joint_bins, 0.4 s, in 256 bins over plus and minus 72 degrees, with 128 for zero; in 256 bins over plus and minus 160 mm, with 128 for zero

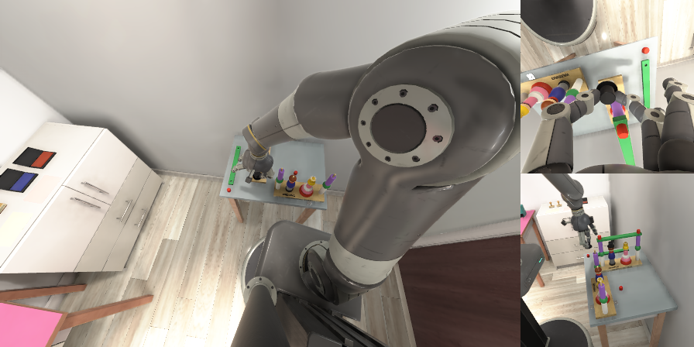R joints -37 12 11 132 -16 35 -40, 344 300 208, 8 6 -99, 11 99 7, 21, tips 0 -23 176, 30 101 174, 0 21 178, -30 100 175. Torso joints 771. Camera 2 177 871, 46 15 -88, 31 -95 0

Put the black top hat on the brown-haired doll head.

139 112 123 131 132 143 113 10 128 128 128 128 127 129 128 128 128 128 130 127 128
